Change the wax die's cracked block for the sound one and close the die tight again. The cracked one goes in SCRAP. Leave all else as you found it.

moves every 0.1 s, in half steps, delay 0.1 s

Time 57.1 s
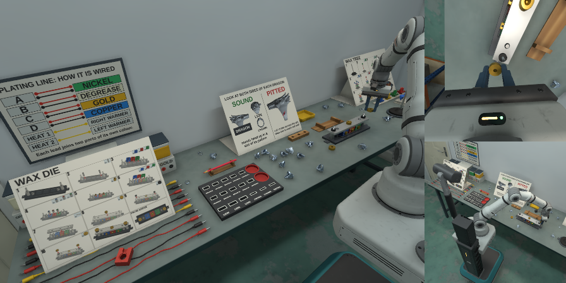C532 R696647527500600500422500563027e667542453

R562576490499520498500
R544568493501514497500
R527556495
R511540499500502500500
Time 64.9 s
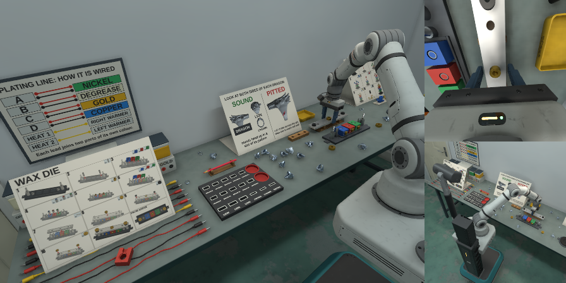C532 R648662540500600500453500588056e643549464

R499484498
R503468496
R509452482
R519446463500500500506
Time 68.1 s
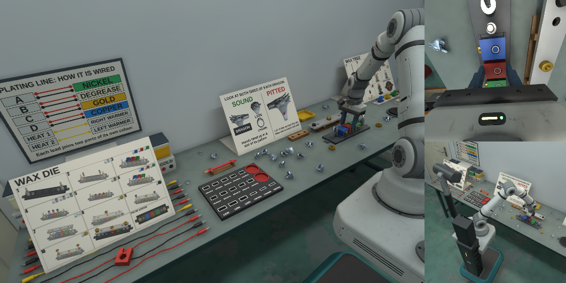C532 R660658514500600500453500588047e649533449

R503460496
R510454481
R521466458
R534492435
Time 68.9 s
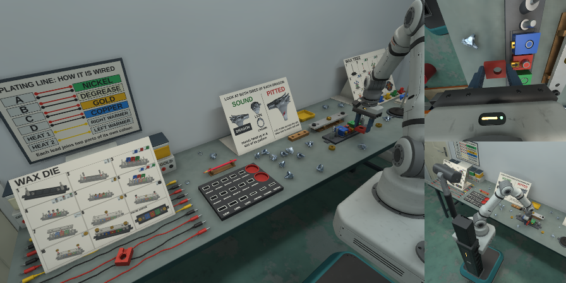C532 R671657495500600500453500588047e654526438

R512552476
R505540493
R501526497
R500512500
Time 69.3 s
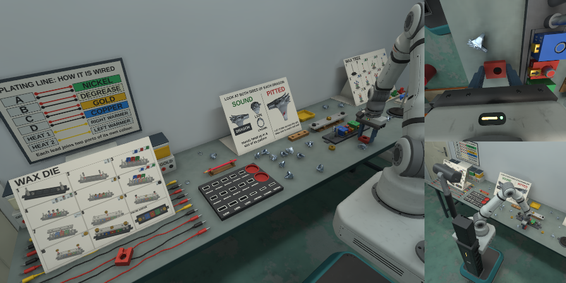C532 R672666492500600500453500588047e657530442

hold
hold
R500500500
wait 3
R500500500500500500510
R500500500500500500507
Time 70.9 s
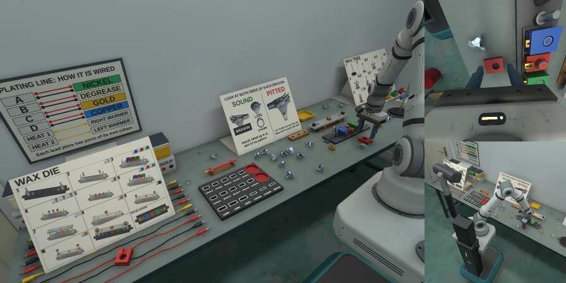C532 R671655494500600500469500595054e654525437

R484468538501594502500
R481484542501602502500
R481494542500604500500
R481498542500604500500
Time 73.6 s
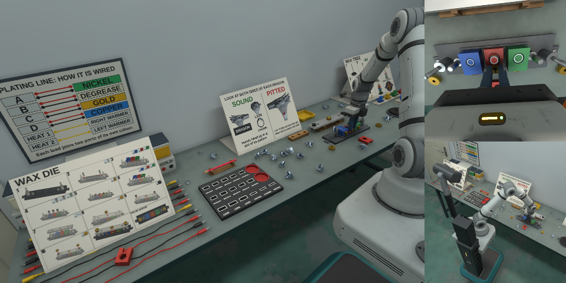C532 R664660510500600500588500547013e651533448

R500472500
R500462500
R504462498
R520456492
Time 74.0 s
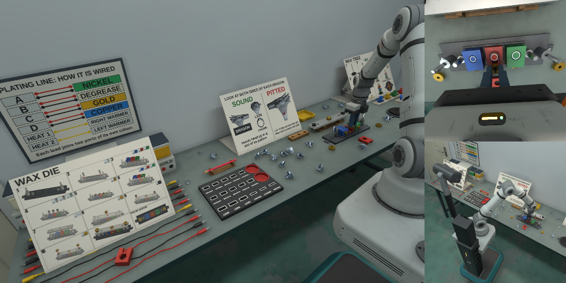C532 R664653510500600500588500548013e651530444

R540456486
R566470479
R578498477
R566540479
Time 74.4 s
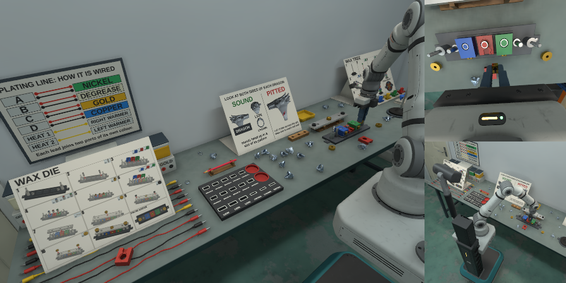C532 R676648506500600500588500547013e655527439

R541574488
R518582495
R508568498
R502544499
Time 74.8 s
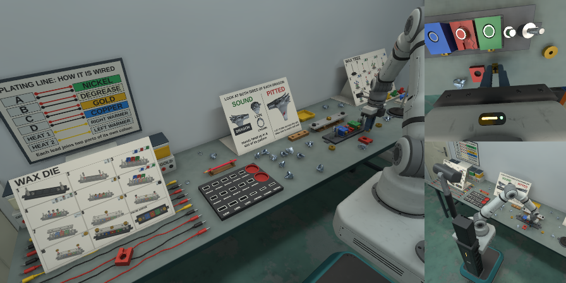C532 R681662505500600499588500547013e661534446

R500528500
hold
R500504500
hold
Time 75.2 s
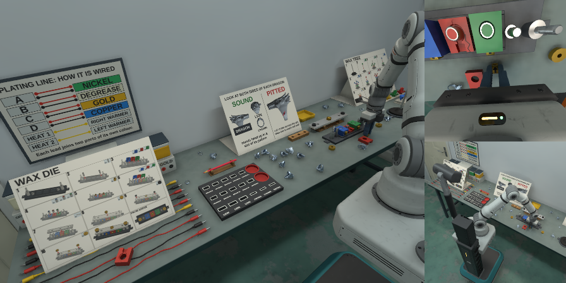C532 R681666505500600500588500547013e661536448

hold
R500500500
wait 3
R500500500500500500510
R500500500500500500507
hold
hold
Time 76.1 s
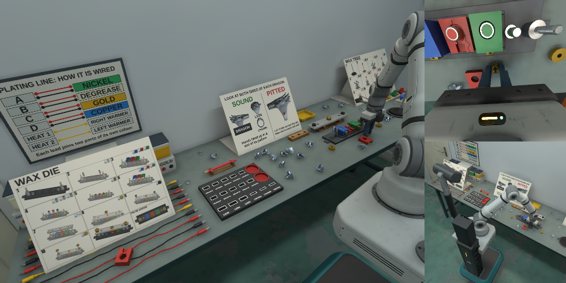C532 R681666505500600500588500547022e661536448

R500490500
R500468500
R498444501500494500500
R490422503500482500500
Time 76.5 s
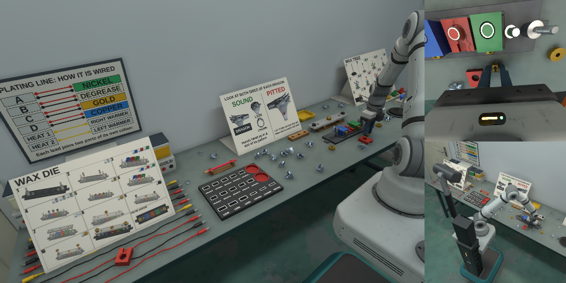C532 R681662505500600500588500548020e660533445

R480418508500460500540
R467434515500428500540
R457462521500404500540
R451490523500392500538
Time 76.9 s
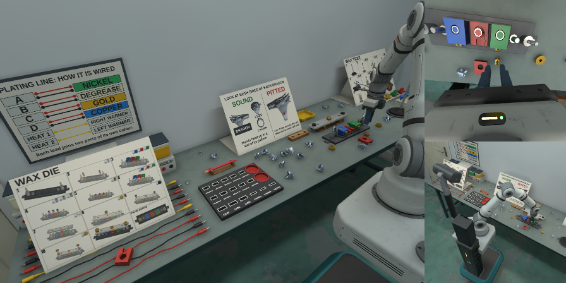C532 R676647507500600500564500576029e655527440

R451506523500392500500
R451516523500392500500
R451526523500396500500
R456538519500406500500
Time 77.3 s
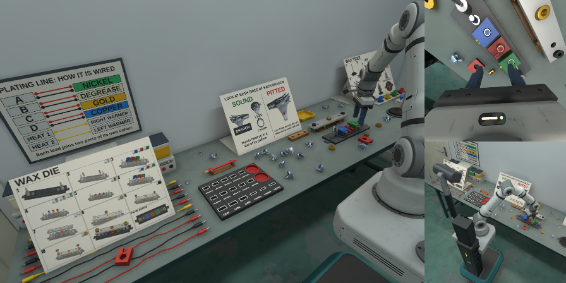C532 R666649512500600500493500600062e651529443

R467544515500426500500
R484540508500460500500
R495528503
hold
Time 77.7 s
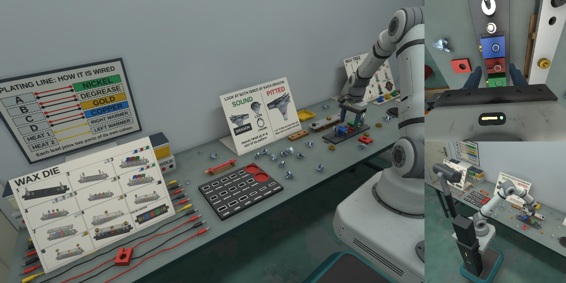C532 R661657514500600500452500588062e649533449

hold
hold
hold
R500518500
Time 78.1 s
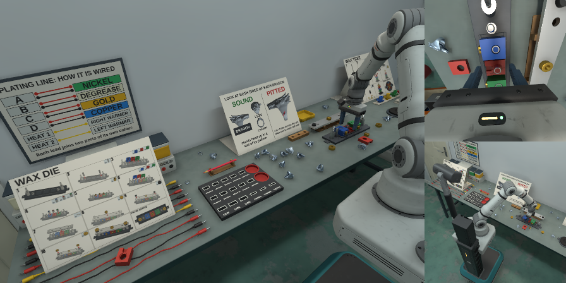C532 R660658514500600500453500588062e649533449

R500532500
R500530500
R501514502
hold
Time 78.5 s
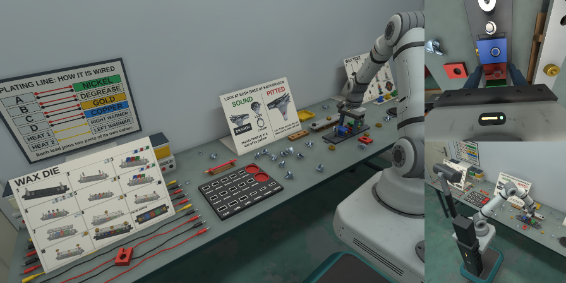C532 R660663514500600500453500588062e650536451

hold
R500500500500500500479
hold
hold
hold
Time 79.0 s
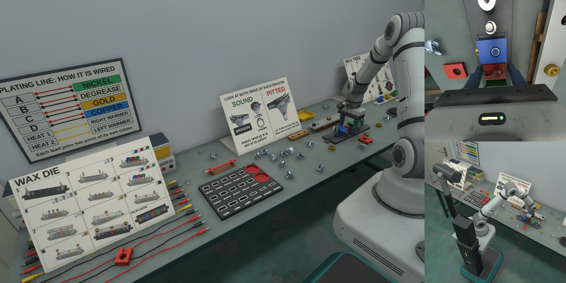C532 R661663514500600500453500588051e650536451

R500500500
hold
R500500500500500500493
R500500500500500500504
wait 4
R500486500
R500474500
R500464500
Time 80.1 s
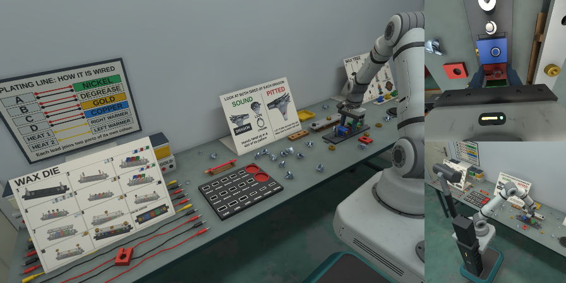C532 R661661514500600500453500588047e650535450

R500464500
R500466500
R499464503500502500500
R490462515500514500500
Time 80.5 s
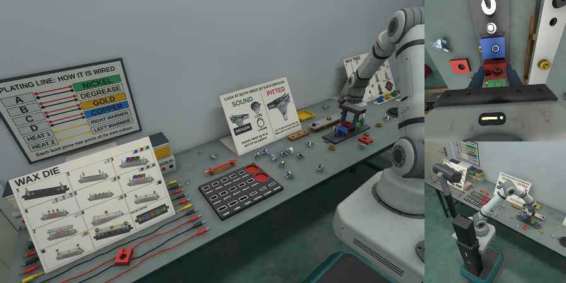C532 R661654514500600500453500588047e649531447

R477462533500528500500
R458474558500548500500
R446488578500564500500
R439500586500572500500
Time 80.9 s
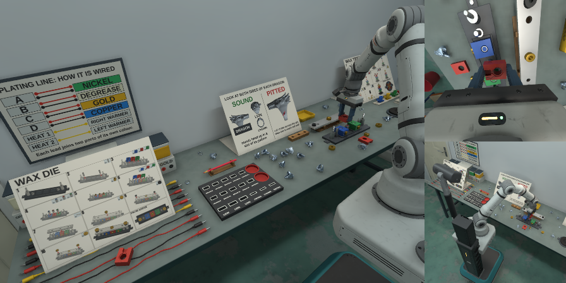C532 R654648523500600500476500597048e645534450

R439504586501574502500
R441506585501574502500
R442506587501574502500
R440506588502574499500
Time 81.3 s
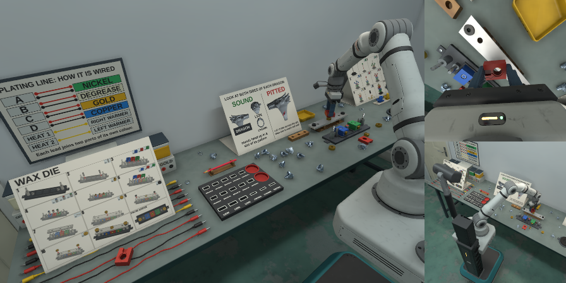C532 R642649540500600499528501596048e639545461

R439506586502574499500
R438508584501574502500
R443514582501572502500
R452528568501560502500
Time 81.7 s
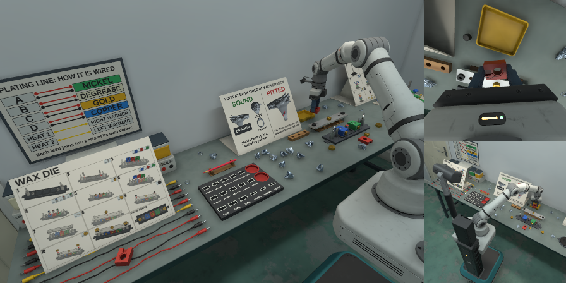C532 R629651558500600499572501569048e633562472

R464538553502544499500
R481532528502524499500
R494516510
R501504502501502502500
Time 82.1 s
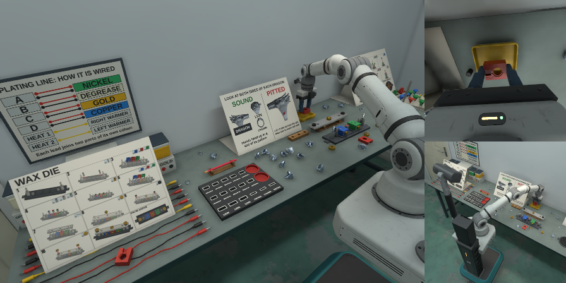C532 R623657567501600500588500547047e630574477

hold
R500500500
hold
R501498497
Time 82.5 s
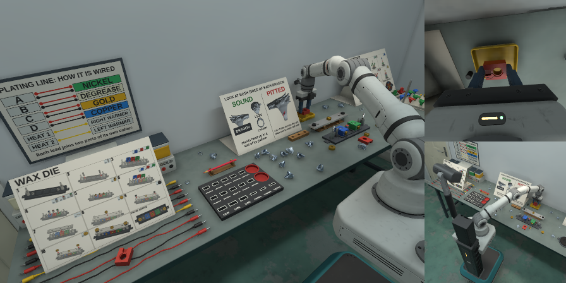C532 R623658567500600500588500547047e630574477

R504508498
R505520497500498500500
R504530498
R502534499
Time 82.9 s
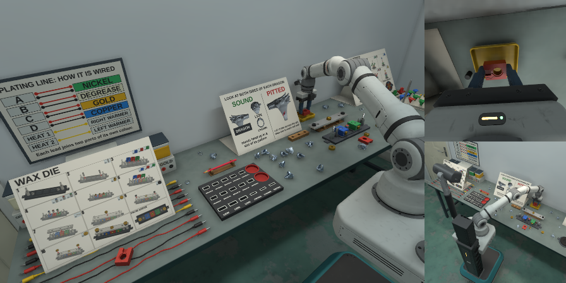C532 R623660566500600500588500547047e631575477

R500528500
R500518500
R500506500502500499500
hold
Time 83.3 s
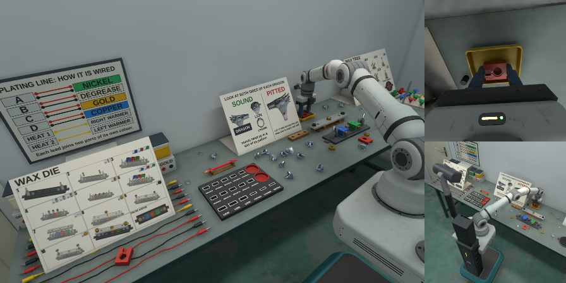C532 R623665566500600500588500547048e630577478

hold
R500502500500500500510
R500502500500500500506
hold
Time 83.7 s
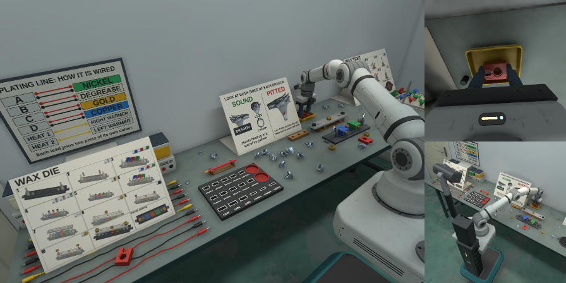C532 R623665566500600500588500548054e630577478

hold
R500496500
R500486500
R500474500
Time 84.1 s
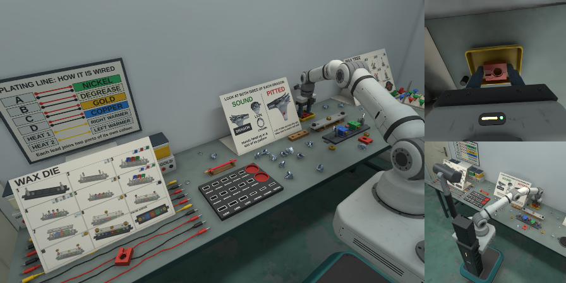C532 R623665566500600500588500548053e630577478

R501466497
R500462496
R502452483500506500500
R504442469500512500509
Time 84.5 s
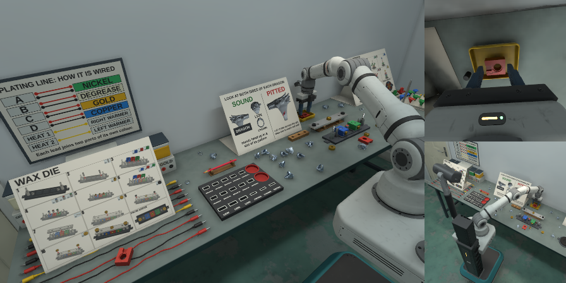C532 R623658566500600500588500547053e631571476

R509436443500518500500
R510438425500524500500
R511440413500528500500
R511444409498528501500
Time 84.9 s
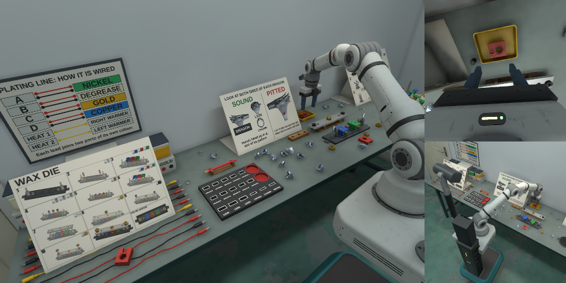C532 R625646554500600501594499534062e632550465

R511448409498528501500
R512452410498530501500
R509466423500526500500
R508484442498520501500
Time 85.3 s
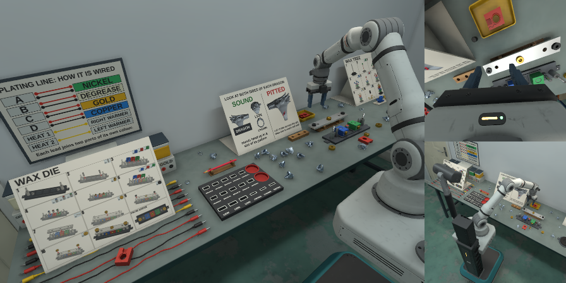C532 R628635535500600501599500514062e634534450

R503496467
hold
hold
R501500502500500500500
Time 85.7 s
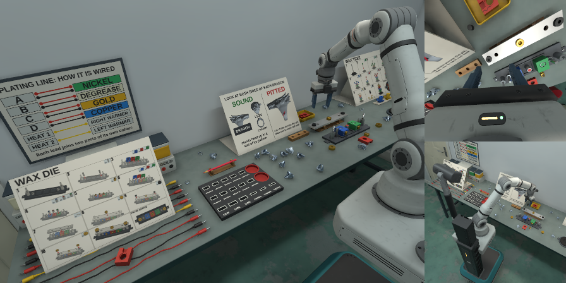C532 R628634529500600500600500508062e634531447

R500500500
R500500500
hold
B500500504
B500500511
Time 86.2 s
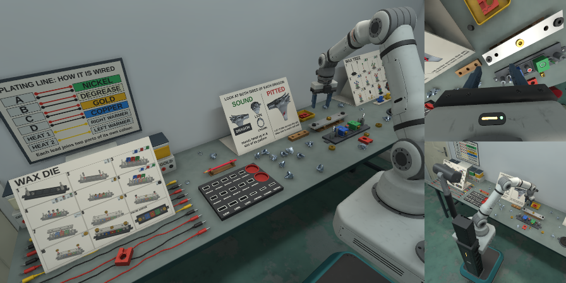C532 R628634529500600500600500508062e634531447

B500500522
B500500535
R497500499 B500501547
R497500499 B500501557
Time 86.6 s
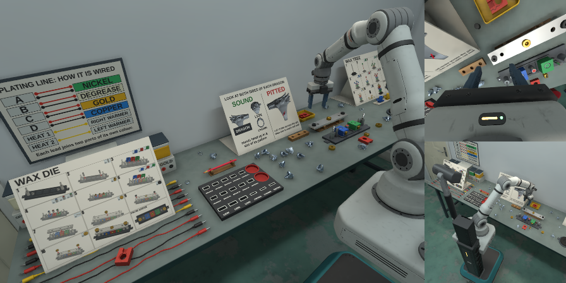C532 R620634528500600500599500513062e630531447

B500502568
R497500499 B500502577
B500503585
B500505592
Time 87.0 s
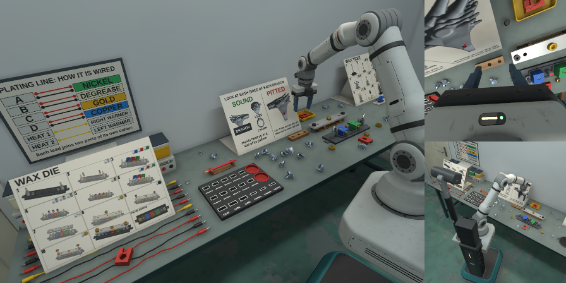C532 R597634523500600500596500528062e620531444

R498500501 B500506601
R497500499 B501508610
B502510615
B502511621
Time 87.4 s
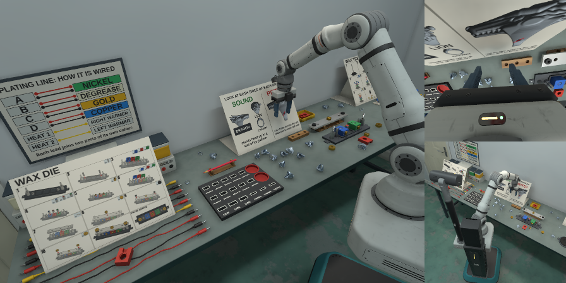C532 R567634511500600500588500547062e606531438

B501512623
B502515621
B504519614
B503518613
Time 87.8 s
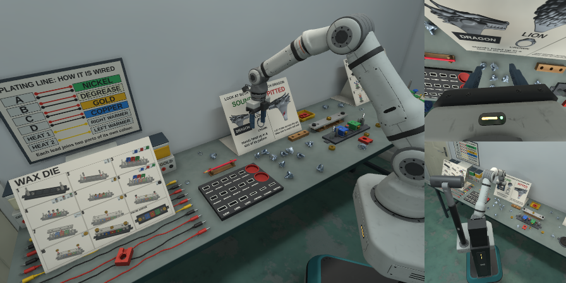C532 R534634487500600500573500568062e591531427

B503520613
B506525597
B503523588
B501523585
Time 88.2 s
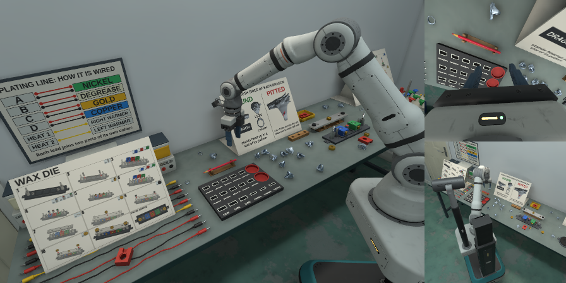C532 R506635454500600500552500586062e577531411

B501529572
R495502494 B499529569
B497530571
B500534557
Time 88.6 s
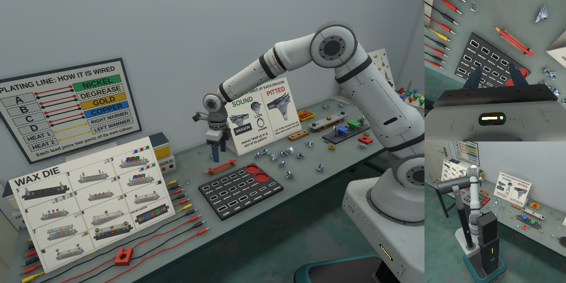C532 R494634431499600500536501593062e570531400

R497502495 B499534545
B498535537
R503498505 B498537524
B497537517
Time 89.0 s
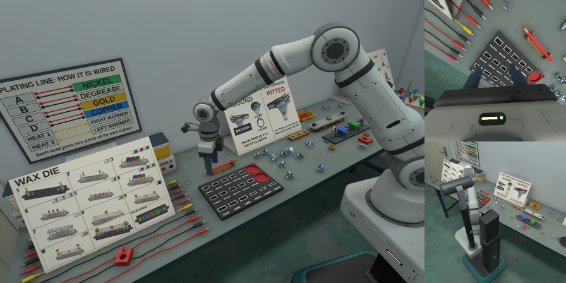C532 R488634416500600500527500596062e567531393

R500500500 B498538510
R502500504 B503538508
B512539508
B523539508
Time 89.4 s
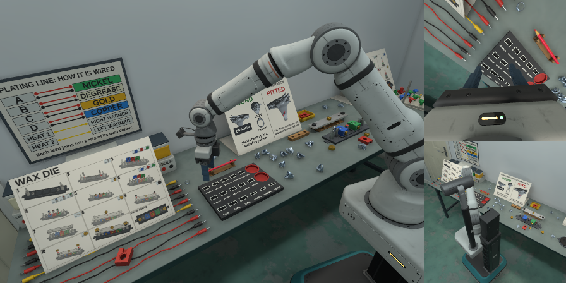C532 R483634407499600500521500598062e563531388

B531538509
B538538513
B542538517
B543538520
